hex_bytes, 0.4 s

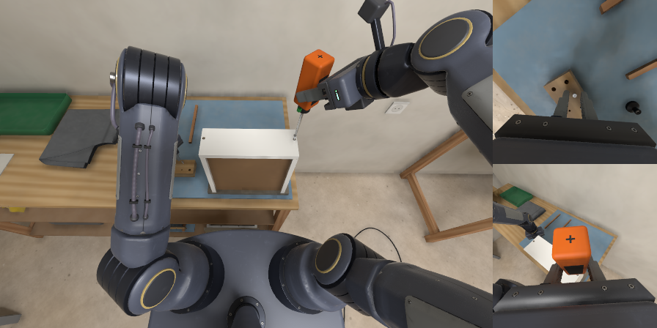R 133 298 346, -46 69 56, 77 0 64, 42. L -276 689 413, 1 100 0, 59 0 81, 21. Base. Head 0 60. Camera 746, 0 87 50, 100 0 0

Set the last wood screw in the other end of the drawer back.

7AC7FC82E800800800B64807802815800800800FEF800800800800800
